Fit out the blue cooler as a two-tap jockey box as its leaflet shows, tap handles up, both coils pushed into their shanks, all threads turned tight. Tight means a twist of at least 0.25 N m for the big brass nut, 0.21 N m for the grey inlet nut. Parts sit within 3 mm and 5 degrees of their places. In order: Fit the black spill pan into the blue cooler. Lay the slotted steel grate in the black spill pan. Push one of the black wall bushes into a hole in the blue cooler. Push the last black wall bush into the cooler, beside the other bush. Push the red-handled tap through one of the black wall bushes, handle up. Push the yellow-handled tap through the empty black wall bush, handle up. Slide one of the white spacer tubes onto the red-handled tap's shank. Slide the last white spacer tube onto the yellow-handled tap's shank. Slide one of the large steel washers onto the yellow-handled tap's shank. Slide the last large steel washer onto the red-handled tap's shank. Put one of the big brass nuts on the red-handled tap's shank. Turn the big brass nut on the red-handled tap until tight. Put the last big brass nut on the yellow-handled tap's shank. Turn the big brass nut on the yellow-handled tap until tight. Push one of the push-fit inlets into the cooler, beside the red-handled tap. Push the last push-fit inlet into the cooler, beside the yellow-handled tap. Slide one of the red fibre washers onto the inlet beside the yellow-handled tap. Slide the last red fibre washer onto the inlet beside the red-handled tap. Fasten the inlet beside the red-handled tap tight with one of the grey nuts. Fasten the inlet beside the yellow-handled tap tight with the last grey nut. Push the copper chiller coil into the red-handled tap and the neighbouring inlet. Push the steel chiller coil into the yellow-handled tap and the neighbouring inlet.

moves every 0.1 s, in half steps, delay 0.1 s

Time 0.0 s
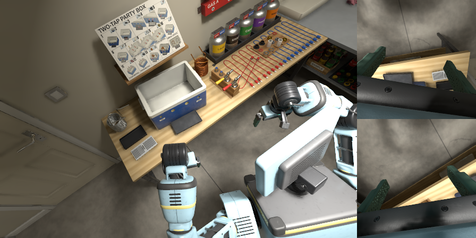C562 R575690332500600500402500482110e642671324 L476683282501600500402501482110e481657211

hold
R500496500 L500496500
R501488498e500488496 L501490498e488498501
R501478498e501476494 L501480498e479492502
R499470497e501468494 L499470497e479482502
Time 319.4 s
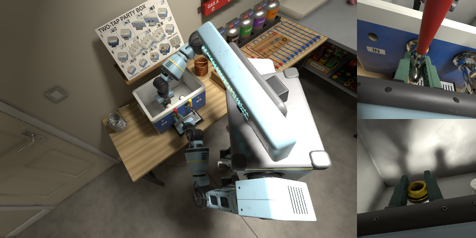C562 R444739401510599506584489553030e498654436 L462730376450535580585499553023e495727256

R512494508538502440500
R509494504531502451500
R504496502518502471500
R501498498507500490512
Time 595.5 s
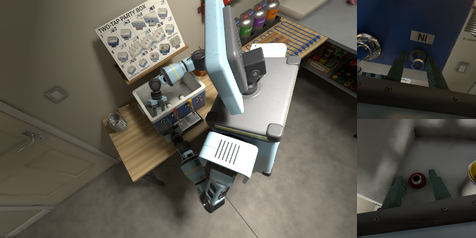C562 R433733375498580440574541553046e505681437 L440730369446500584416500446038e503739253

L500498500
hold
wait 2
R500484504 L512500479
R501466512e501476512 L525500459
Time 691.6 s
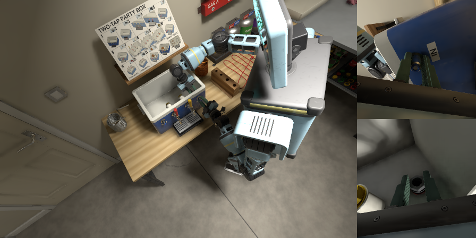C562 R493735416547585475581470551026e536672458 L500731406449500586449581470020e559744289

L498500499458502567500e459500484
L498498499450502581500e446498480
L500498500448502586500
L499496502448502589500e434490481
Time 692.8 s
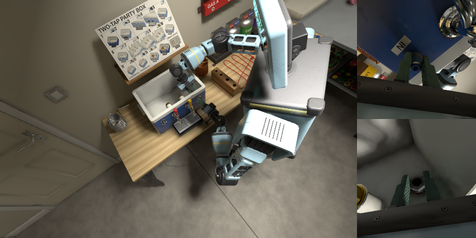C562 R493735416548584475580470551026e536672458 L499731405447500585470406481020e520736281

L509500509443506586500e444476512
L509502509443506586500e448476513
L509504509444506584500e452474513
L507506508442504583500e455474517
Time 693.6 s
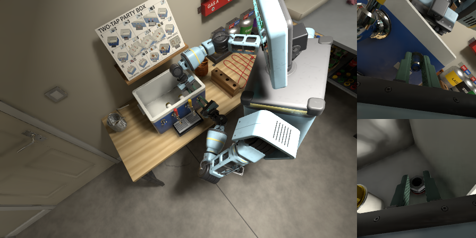C562 R493735416547585475581470551026e536672458 L500729405448498585580463548020e500725286

R501498498 L500512504441500585500e464474521
L497512503441500585500
L495512502439498584500
L493510501441498585500
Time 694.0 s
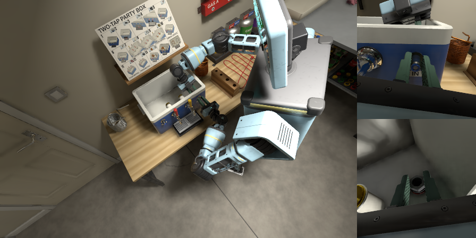C562 R493735416546585474581471550026e537672458 L501729406449498586580538548020e493719290

L491510500441498585500e469468525
L489506499444496584500e468468527
R501500498 L487506499452496572500e476472524
L486502498463496558500
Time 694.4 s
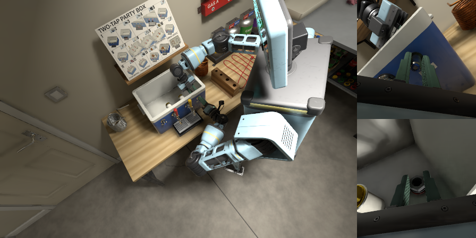C562 R493735416546585473582471550026e537673459 L502730406450499587536591522020e487713295

L486502498479496532500
hold
hold
L498500499500500500500
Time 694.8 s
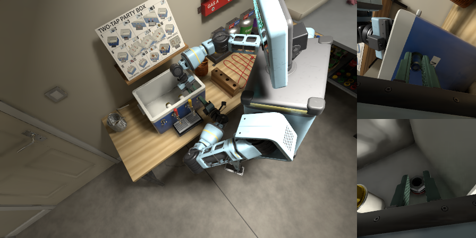C562 R493735416546584473582471550026e537672458 L502731406450500587517598510020e486712296

hold
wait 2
L500500500500500500500
hold
hold
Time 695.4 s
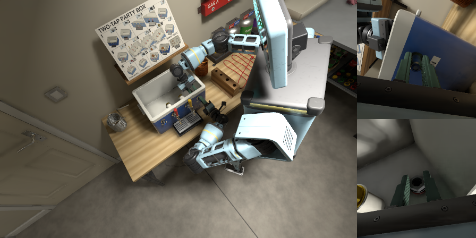C562 R493735415547584473582471550026e537672458 L502731406450500587516598510020e486712297

hold
L500500500500500500500
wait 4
L500500500500500500510
L500500500500500500509
hold
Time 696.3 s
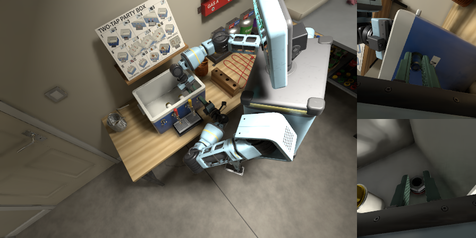C562 R493735415547584474581470550026e537672458 L502731406450500586516598510027e486712297

hold
L496500498508498488500
L490500498521496468500
L487502499535498443500
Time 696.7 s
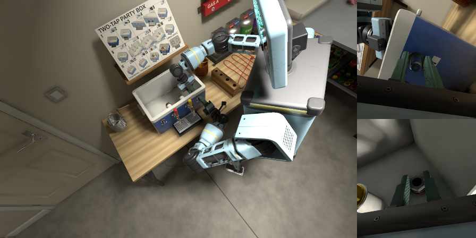C562 R493735415547584474581470550026e537672458 L501731406448500586527595517029e487714296

L492500498548500425500
L498500499555500413500e526526477
L501502498559500408500
L500502500560498407500
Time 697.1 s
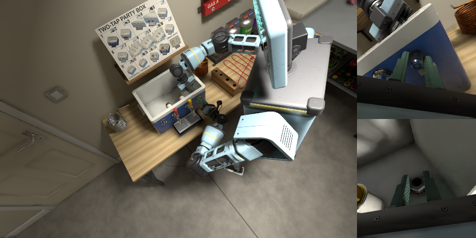C562 R493735415547584474581470550026e537673458 L500731406449500586575549545029e493719290

L500502500558498408500e532528482
L502500501559500408500
L501500498559500408500
L501502498558498408500
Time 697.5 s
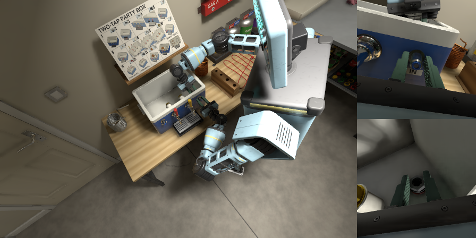C562 R493735415547584474581471550026e537672458 L500731406449500586584480550029e501725286

L501502498558498408500e537526486
L502502501559498408500
L502500501559498408500
L502500501559500408500e545524488
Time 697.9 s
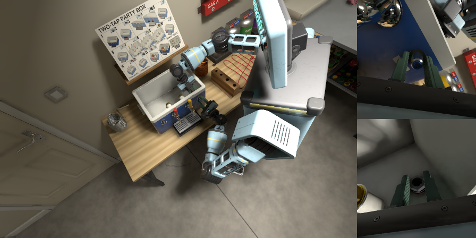C562 R493735415547584474581470550026e537673458 L500731406448500586545415528029e510731283

L503500499559500408500
L501502498558498408500
L500502500558498408500
L502500501558498408500e558524498
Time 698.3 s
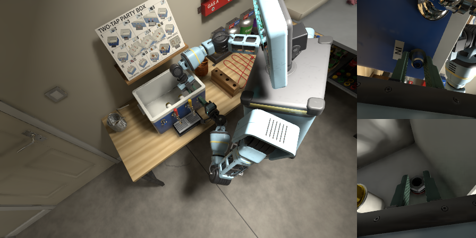C562 R493735415547584474581470550026e537672458 L500731406448500586478403487029e521737281

L503502499558498408500
L502500501558498408500
L502502501558498408500
L502502501558498408500e571518508
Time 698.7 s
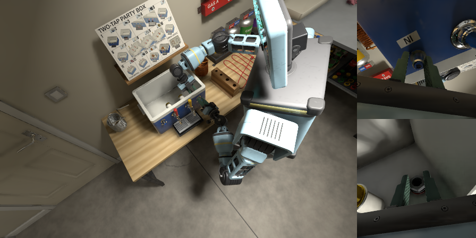C562 R493735415547584474581470550026e537672458 L500730406448500586421462452029e536742282

L503502499558498408500
L503502499558498408500
L502500501558498408500
L502500501553498417500
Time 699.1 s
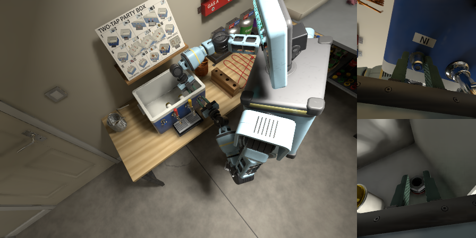C562 R493735415547584474581470550026e537673458 L500731406448500586422541453029e552744286

L502500501545498430500
L500502500530500450500
L500500500513500477500
hold
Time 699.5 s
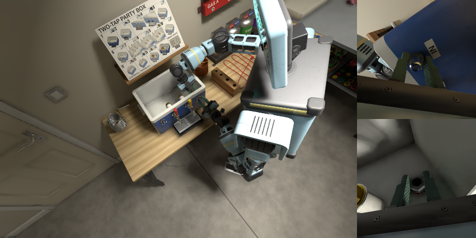C562 R493735415547584474581471550026e537672458 L500731406449500586445576467029e558744288

L500500500500500500500
L500500500500500500471
hold
hold
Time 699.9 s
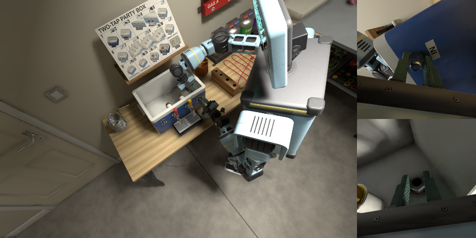C562 R493735415547584474581470550026e537673458 L500731406448500586445577467020e558744288

hold
L500500500495500511500e489500495
L500500500481500531500
L498500499467502553500
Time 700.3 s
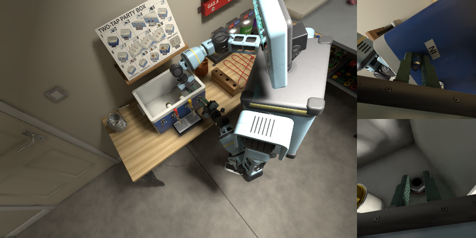C562 R493735415547584474581470550026e537672458 L500731406448500585438569462020e556744287

L498498499455502574500
L500498500448502584500
L500496500447504588500
L501496503447504588500e425486481
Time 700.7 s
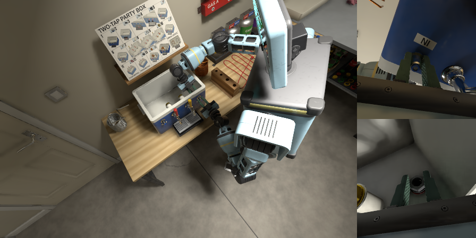C562 R493735415547584474581470551026e537673458 L500731406447501585415496447020e545743284

L501494503446504590500
L503494503447506588500
L505494504447506588500
L506494505447506588500
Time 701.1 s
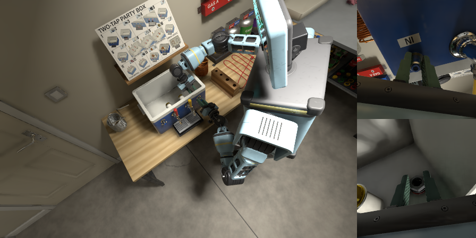C562 R493735416548584474581470551026e537672458 L499731405447501585436435460020e530739281

L508496506444506589500e429476501
L508498506445506587500e431474506
R499500497 L507498508445506587500e439474507
L509500509443506586500e445474510
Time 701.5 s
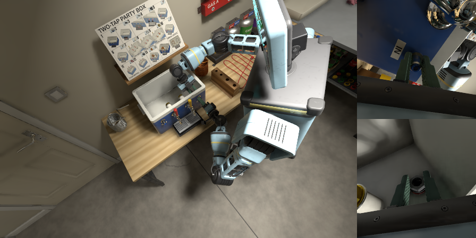C562 R493735416548584474581470551026e537672458 L499730405447499585493400495020e516734282

L509502509443506586500e448474512
L509504509443506586500e452476513
L507506508441504585500e454476514
L507508508442504583500e458474516
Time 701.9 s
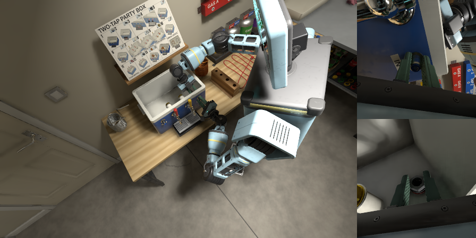C562 R493735416547584475581470551026e537672458 L500729405447498585555423533020e506729284

L506510507442504583500e459474517
L504510506439502584500e461474517
R501500498 L502510505439502584500e462474520
L500512504441500585500e465472519
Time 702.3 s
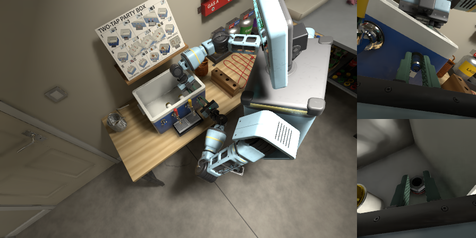C562 R493735415547585474581471551026e537672458 L501729406448498586585489551020e498723287

L497512503440500587500e466472522
R501500498 L495510502439498584500e468472523
L493510501441498585500e468472523
L491508500440498587500e469470523
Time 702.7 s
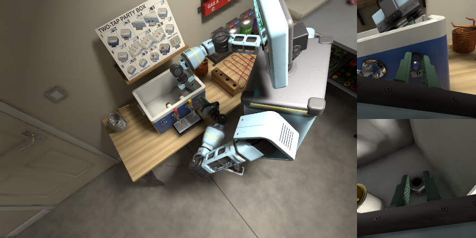C562 R493735415547585474581471550026e537672458 L502730406449499586568561541020e491717292

R501500498 L489506499442498588500e471470524
L489504499447496581500e476472524
L487502499456496568500e479474521
L486500498469496548500
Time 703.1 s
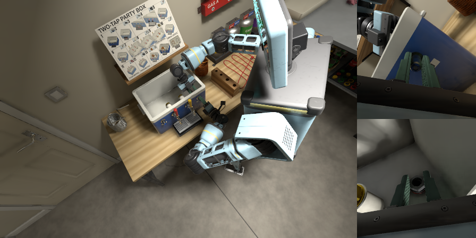C562 R493735415547584473582471550026e537672458 L502731406450500587518598511020e486712297

L486500498485496524500
L486498498
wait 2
L498500499500500500500
hold
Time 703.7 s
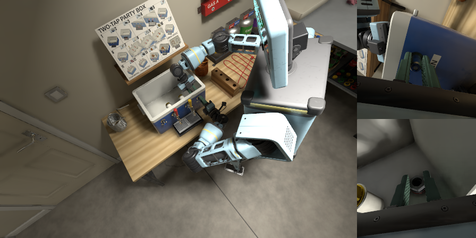C562 R493735415547584473582471550026e537672458 L502731406451500587507600504020e485710297

hold
hold
L500500500500500500500
hold
hold
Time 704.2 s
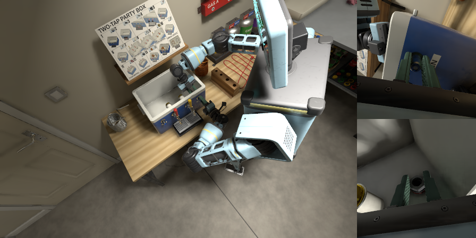C562 R493735415547584473581470550026e537672458 L502731406450500587507600504020e485711298

hold
L500500500500500500500
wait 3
L500500500500500500510
L500500500500500500509
hold
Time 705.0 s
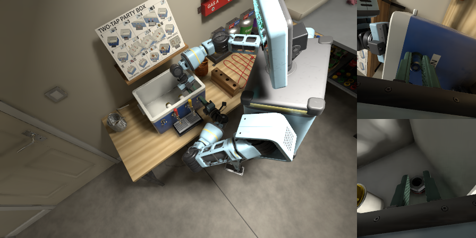C562 R493735415547584473581470550026e537672458 L502731406450500586507600504029e485711298

hold
L500500500501500498500
L494500499513496482500
L488500497525496459500
L490500498539498439500
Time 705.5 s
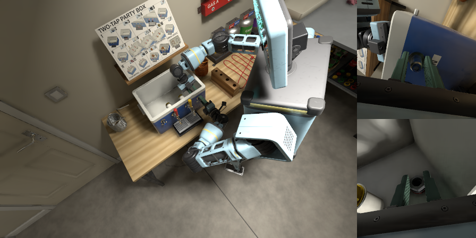C562 R493735415547584474581470550026e537672458 L501731406449500586517598510029e487712296

L496500498551500422500
L498500499554500415500e526526477
L500500500555500413500
L500502500555498413500
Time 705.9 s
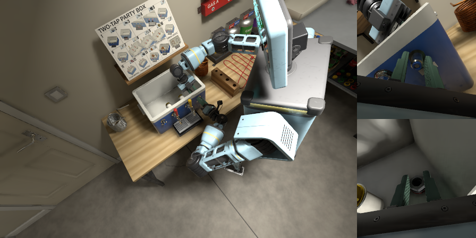C562 R493735415547584474581470550026e537672458 L500730406449500586566563540029e492718291

L501504498555498413500e531528481
L501500498557498414500
L501500498557500414500
L500500500555500413500
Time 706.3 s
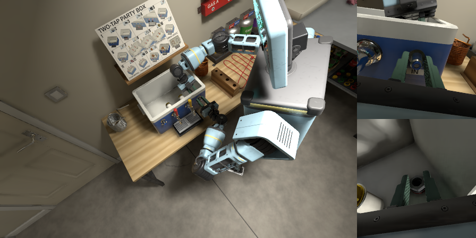C562 R493735415547584473581470550026e537673458 L500731406448500586585491552029e499724287

L500502500555498413500e533522486
L502500501555498413500
L502502501555500413500
L503502499555500413500
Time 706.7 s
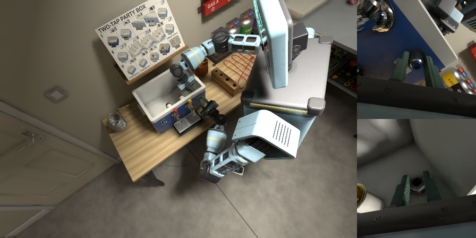C562 R493735415547584474581471550026e537672458 L500730406448500586556425534029e507729284

L501502498555498413500e543526489
L500500500555498413500
L502500501555498413500
L503500499555498413500e553522494
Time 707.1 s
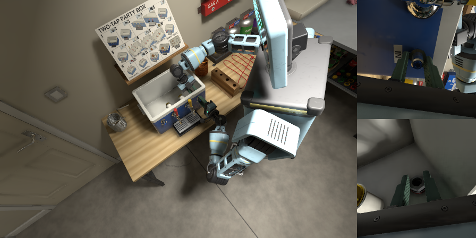C562 R493735415547584473581470550026e537673458 L500731406449500586495400497029e518735282

L503502499555498413500
L502502501555498413500
L502502501555498413500
L502500501555498413500e562520504
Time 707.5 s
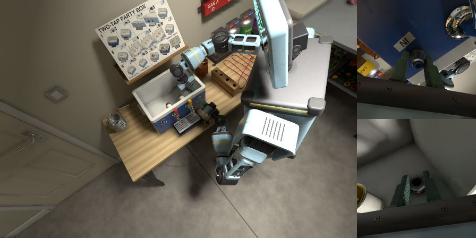C562 R493735415547584474581470550026e537672458 L500731406448500586437432462029e531740282

L503502499555500413500
L502502501555500413500
L502502501553498412500
L502500501553498412500
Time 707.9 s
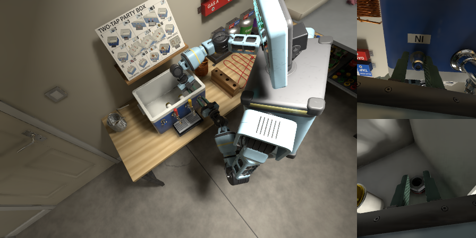C562 R493735415547584474581470550026e537672458 L500731406448500586415513449029e545743284

L502500501552498414500
L500500500548498425500
L500500500538498440500
L500500500523500464500
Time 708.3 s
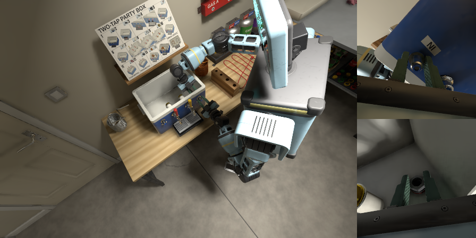C562 R493735415547584474581470550026e537672458 L500731406448500586436567462029e557744288

hold
L500500500501500498500
L502500501500500500471
hold
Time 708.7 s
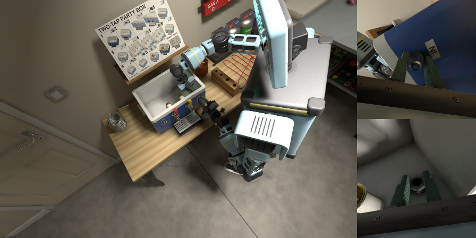C562 R493735415547584474581470550026e537672458 L500731406448500586444576467029e558744288

hold
L500500500
L500500500497500501500
L500500500487500518500
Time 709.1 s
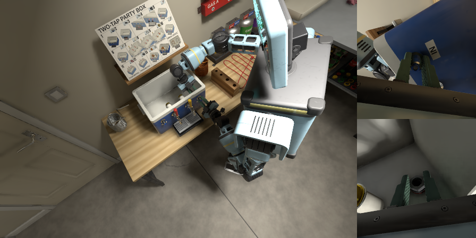C562 R493735415547584474581471550026e537672458 L500731406448500586444576467020e558744288

L498500499475500541500e472500489
R500500500502500501500 L498500499463502562500
L498498499451502579500
L500496500448502586500
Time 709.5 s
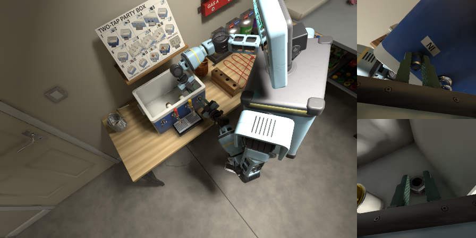C562 R493735415547584474581470550026e537672459 L500731406448500586423543453020e550744285

L499496502447504588500
L501496503447504588500e420484483
L503494503447504588500
L505494504447504588500
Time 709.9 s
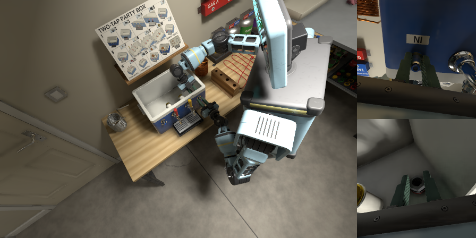C562 R493735415548584474581470551026e537672458 L499731405447500585422460452020e535741282

R501502498 L505494504444506589500
L506496505444506589500
L508496506445506587500e433474502
L508498506445506587500e433472507
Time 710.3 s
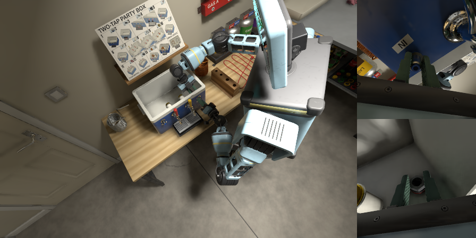C562 R493735415547584474581470551026e537672458 L499731405446500584462411476020e521736281

L507500508444506584500e441474508
L507500508443506586500e447474511
L507502508443506586500e450474512
L507504508444504584500e454474514
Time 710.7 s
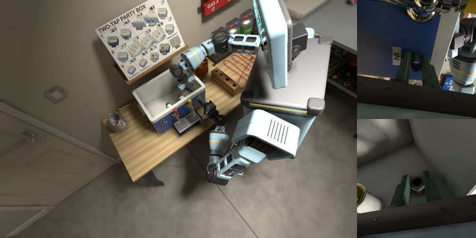C562 R493735415547584474581470551026e537672458 L499730405447499585526404515020e509731283

L507506508441504585500e456474515
R502500496 L506508507441504585500e458474516
L504510506441502585500e461474517
L502510505439502584500e463474518
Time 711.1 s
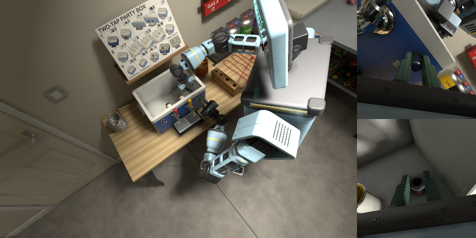C562 R493735415547585475581470551026e537672458 L500729405448498585575452545020e501725286

L500510504439502584500e463472518
L498510504439500584500e464474521
L497510503441500585500e466472522
L495510502440498587500e468470523
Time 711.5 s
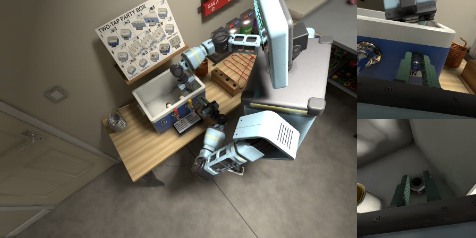C562 R493735415546585474581471550026e537672458 L501729406449498586583527550020e493719290

L493508501441498585500e469470523
L491506500441498585500e469470523
L489504499443496586500e471470524
L487502499450496576500e476472524
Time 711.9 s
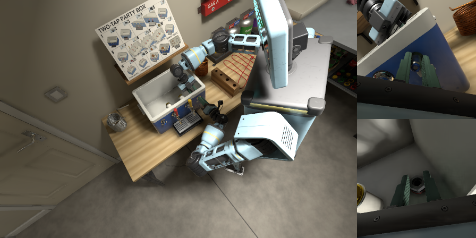C562 R493735415546585473582471550026e537672459 L502730406450499586544586526020e487713295

L487500499461496561500e480474519
L487500499476496538500
L487498499491496516500
hold
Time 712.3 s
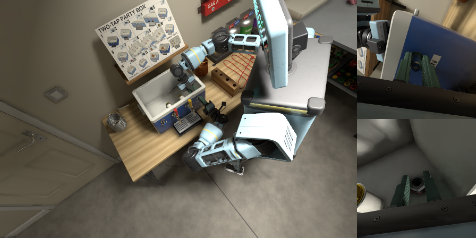C562 R493735415546584473582471550026e537672459 L502731406450500587507600504020e485710298

hold
L498500499500500500500
hold
R501502498
L498500499
L500500500500500500500
hold
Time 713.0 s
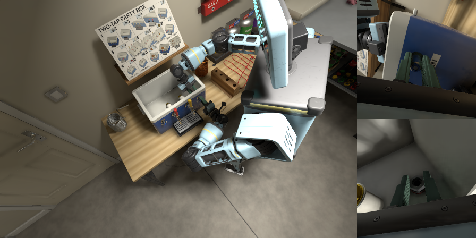C562 R493735415547584473582471550026e537672458 L502731406450500587506600504020e485710298

hold
hold
L500500500500502500510
L500500500500502500509
hold
